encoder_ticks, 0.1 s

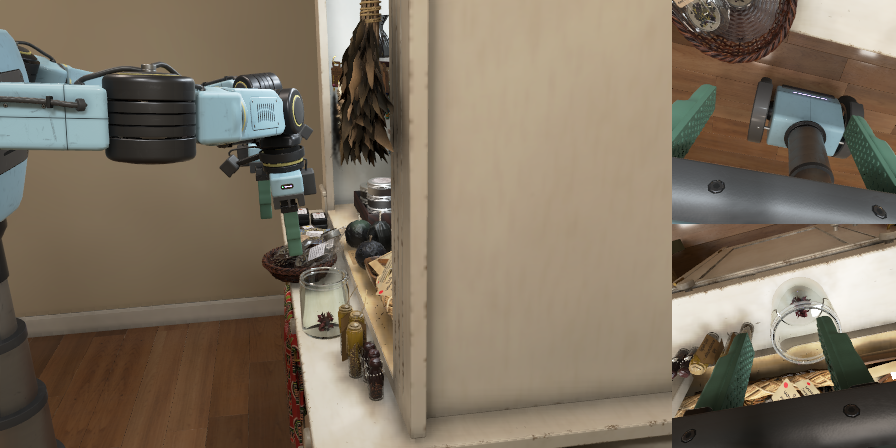R joints 87 9 -96 76 -95 81 -112, 497 2 148, 7 1 -100, 0 100 1, 51. L joints 66 41 -66 101 74 -101 -125, 456 206 157, -1 0 -100, 0 -100 0, 102. Torso joints 359. Camera 460 -959 485, 11 95 -31, 99 -12 -4
3032,2152,959,2915,963,2972,770,51,2801,2513,1292,3195,2888,903,625,102,359

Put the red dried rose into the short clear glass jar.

3049,2216,962,3062,963,2987,851,84,2801,2513,1292,3195,2888,903,625,102,359
